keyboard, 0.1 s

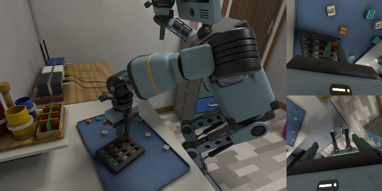R 99 142 891, 0 100 0, 14 0 99, 110. L -62 430 478, 0 100 -1, 70 1 72, 19. Base. Camera 467, 1 48 88, 100 -2 0

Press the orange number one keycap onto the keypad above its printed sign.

L> z14
